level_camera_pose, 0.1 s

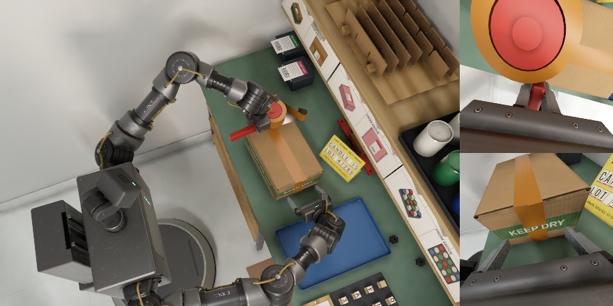R 249 1451 461, -33 55 77, 92 1 39, 110. L 70 1331 690, 0 100 0, 43 0 -90, 22. Base. Camera 1535, -2 91 40, 100 3 0
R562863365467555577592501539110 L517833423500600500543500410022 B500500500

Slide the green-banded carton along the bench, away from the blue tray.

R562863365467555577592500539110 L517832423500600500543500410000
